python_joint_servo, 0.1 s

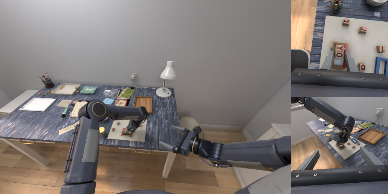R joints 19 12 -1 143 95 49 20, 378 -112 269, 56 76 -33, 79 -61 -6, 110. L joints -4 71 22 75 106 -78 145, 551 138 58, 4 51 -86, 100 -9 0, 31. Torso joints 522. Camera 58 0 796, 76 1 -65, 1 -100 0
right.servo_j([0.326, 0.212, -0.011, 2.497, 1.655, 0.853, 0.345])
right.gripper.move(0.110)
left.servo_j([-0.061, 1.238, 0.378, 1.312, 1.852, -1.360, 2.529])
left.gripper.move(0.031)
torso.move(0.522)

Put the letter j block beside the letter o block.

left.servo_j([-0.049, 1.191, 0.384, 1.334, 1.860, -1.369, 2.498])
